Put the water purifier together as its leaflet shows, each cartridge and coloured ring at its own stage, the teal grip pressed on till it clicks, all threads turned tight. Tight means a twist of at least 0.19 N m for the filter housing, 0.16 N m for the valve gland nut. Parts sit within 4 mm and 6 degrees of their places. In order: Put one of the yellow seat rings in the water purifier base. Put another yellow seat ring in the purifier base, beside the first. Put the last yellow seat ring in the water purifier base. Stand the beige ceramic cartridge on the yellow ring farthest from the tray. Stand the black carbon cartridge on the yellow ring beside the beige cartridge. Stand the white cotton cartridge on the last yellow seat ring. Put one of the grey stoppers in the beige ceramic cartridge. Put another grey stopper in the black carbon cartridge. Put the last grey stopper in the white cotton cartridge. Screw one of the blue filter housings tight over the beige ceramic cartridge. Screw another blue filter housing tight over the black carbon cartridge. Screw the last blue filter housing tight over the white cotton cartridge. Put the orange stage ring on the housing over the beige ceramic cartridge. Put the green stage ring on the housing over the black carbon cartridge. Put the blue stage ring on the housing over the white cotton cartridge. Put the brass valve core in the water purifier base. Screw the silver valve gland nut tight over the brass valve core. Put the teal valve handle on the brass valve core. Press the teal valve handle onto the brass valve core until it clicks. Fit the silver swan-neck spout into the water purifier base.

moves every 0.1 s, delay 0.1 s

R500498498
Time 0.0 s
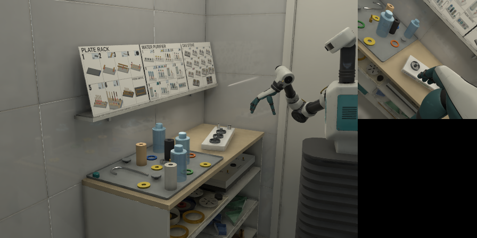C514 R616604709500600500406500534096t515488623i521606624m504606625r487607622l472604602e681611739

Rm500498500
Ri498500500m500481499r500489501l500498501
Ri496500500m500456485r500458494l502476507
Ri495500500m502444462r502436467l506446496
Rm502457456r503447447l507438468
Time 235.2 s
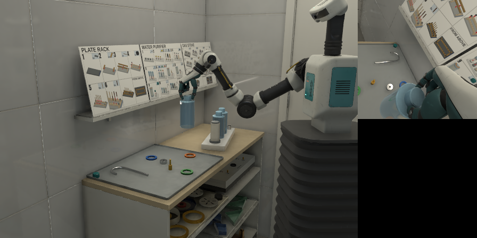C514 R518579690500600500400500497021t515522624i516571625m506545563r490542556l478542551e593589678

B495491424
B496492428
B496493436
B496493444
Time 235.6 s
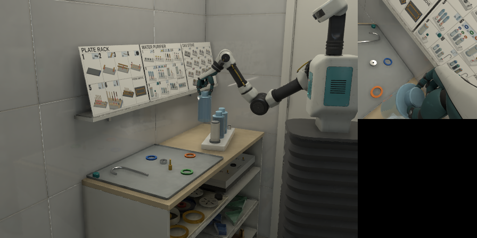C514 R542579720500600500402500518021t515522624i516571625m506545563r490542556l478542551e613589692

B497494455
B498496467
B499498479
hold
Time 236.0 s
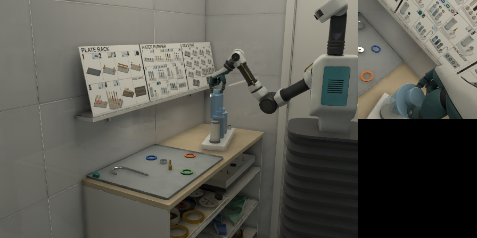C514 R557578733500600500404500528021t515522624i516571625m506545563r490542556l478542551e624589698

hold
hold
hold
hold
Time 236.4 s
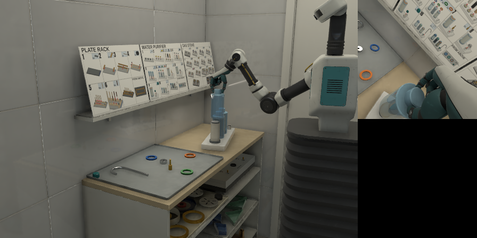C514 R556578732500600500404500529021t515522624i516571625m506545563r490542556l478542551e624589698

hold
hold
hold
R500498498500499500500
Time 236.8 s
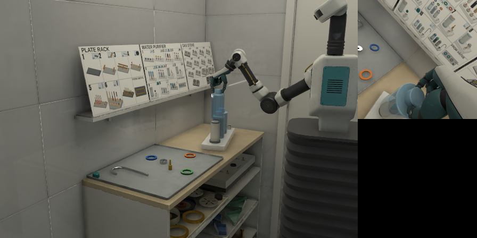C514 R557578733500600500404500529021t515522624i516571625m506545563r490542556l478542551e624589698

R499499500500496500500
R497501502500491500500
R496501507500486500500
R496500510500483501500
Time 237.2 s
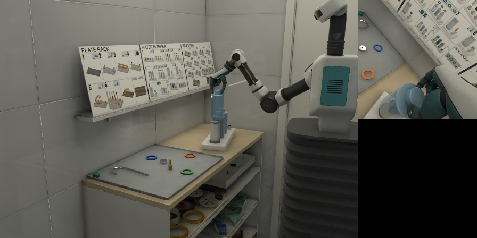C514 R555580734500600500402500518021t515522624i516571625m506545563r490542556l478542551e625587700

R498502511500485501500
R500505510500489500500
R501504505500494500500
hold
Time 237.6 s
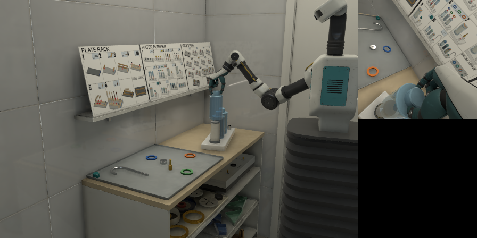C514 R555582738500600500400500501021t515522624i516571625m506545563r490542556l478542551e627584704

hold
hold
R501498499
hold
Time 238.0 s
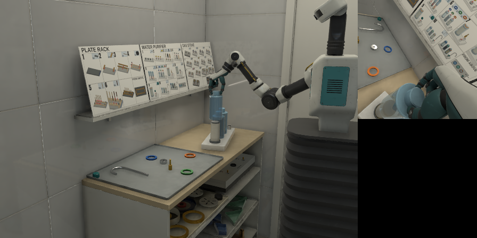C514 R555582738500600500400500501021t515522624i516571625m506545563r490542556l478542551e628584704

hold
R501498499
hold
hold
hold
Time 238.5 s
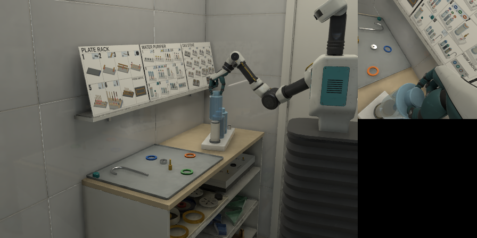C514 R555582739500600500400500501021t515522624i516571625m506545563r490542556l478542551e628584705

R501508498501500500500
R501520498
R501531498501500500500
R501534499
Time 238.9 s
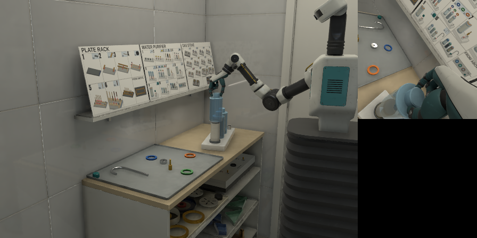C514 R555588739500600501400500501021t515522624i516571625m506545563r490542556l478542551e631588703

R501536498
R501536498
R501533498
R501530499
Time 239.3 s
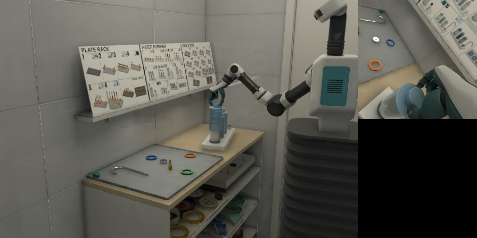C514 R555603739500600501400500501021t515522624i516571625m506545563r490542556l478542551e636595701

R500522499
R500516499
R500511498
R501509498
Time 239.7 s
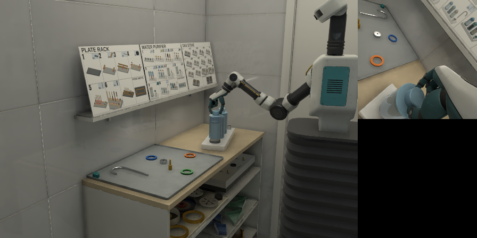C514 R555612739500600501400500501021t515522624i516571625m506545563r490542556l478542551e638598699

R501504498
hold
hold
hold
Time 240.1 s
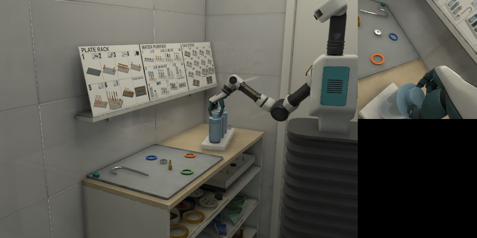C514 R555615739500600501400500501021t515522624i515571625m506545563r490542556l478542551e639599699

R501498498500515500500t502514497i502484496r500501499
R501498498500531500500t502515497i502483496
R501498498501546500500t502516497
R501498498501555500500i502482496
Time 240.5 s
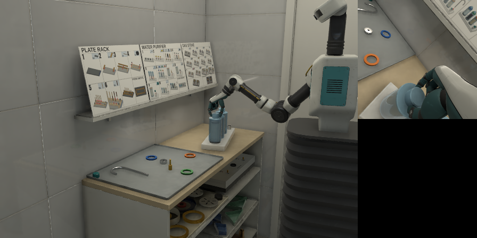C514 R555615739500600501404500527021t514522624i516572625m506545563r490543556l478542551e637603692

R501498498501560500500
R501498499500562500500
R501498499501561499500
R501498499501561499500
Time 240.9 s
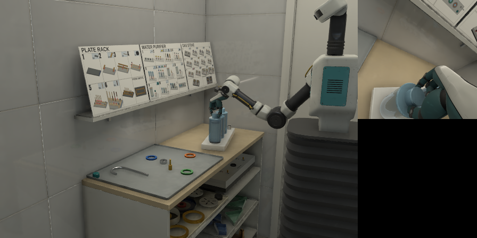C514 R555615739500600500453500588021t515523624i516572626m506545563r490543556l478542551e624604678

R502498498501561499500
R502498498501560500500
R502498498501555499500
R502498498500549499500
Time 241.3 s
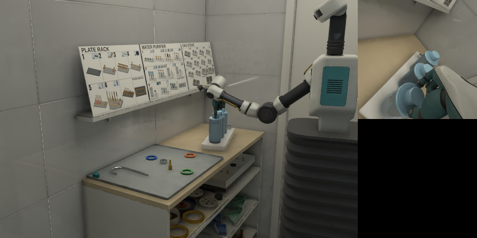C514 R555615739500600500533499595021t515522624i516571626m506545563r490543556l478542551e610591675

R502498498500544500500
R502498498500536500500
R501498498500530500500
R502499498500523500500t500508498i500491498
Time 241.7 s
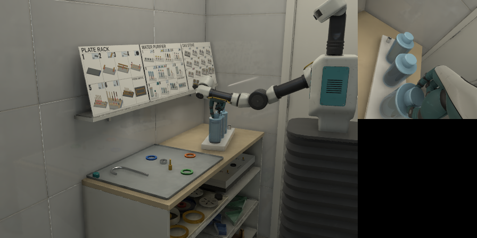C514 R555615739501600500578499563021t516522624i516571626m506545563r490543556l478542551e600573678

R502498498500513500500t500501500i500501500
R501498498500499500500t500498500i500502500
R501499498500485500500t500497500i500504500
R501499497500476500500
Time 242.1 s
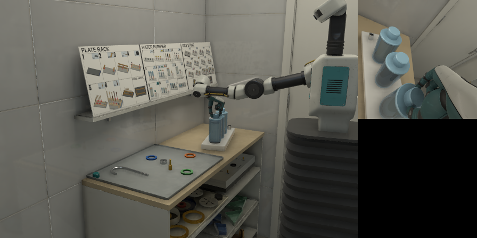C514 R555615739501600500585499553024t515520624i516573626m506545563r490543556l478542551e600572679

R501498498500469500500
R500497498500462500500m500499505r500499504l500498504
R501498498501456500500m500498507l500499503
R501498498501450500500i499500500m500499509r500498507l501498506
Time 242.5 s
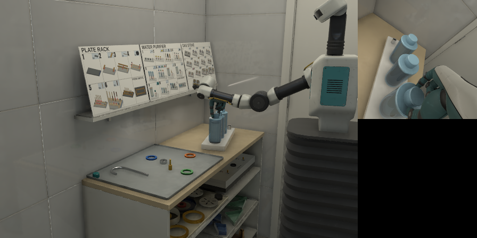C514 R555615738501600500553500585027t515518624i516575626m506544565r490542557l478541552e608589675

R501499499500444500500
R501498499500441500500r500499504l501499504
R501498499500440500500
R501497499500440500500l500500501
